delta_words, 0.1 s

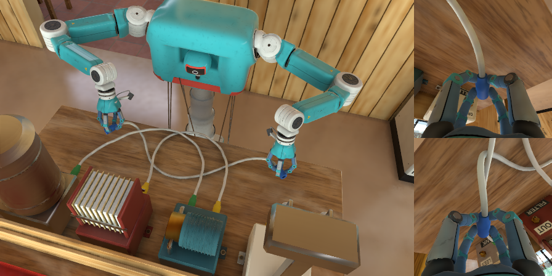R -322 896 751, 1 94 -33, -15 -32 -93, 24, tips 0 -15 121, 18 0 122, 0 22 123, -20 0 122. L 298 891 573, 5 96 -28, 39 24 89, 24, tips 0 16 121, 18 0 121, 0 -22 123, -20 0 122. Base. Camera 1011, 4 78 62, 100 -5 0

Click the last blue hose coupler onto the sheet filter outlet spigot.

R right 35 up 4 near 27 ccw 9 close 15t500533470i454501449m500452445r547501447 L left 9 down 2 near 23 tipaway 1 cw 9 tipright 2 close 15t500467469i455500452m500548445r547499447
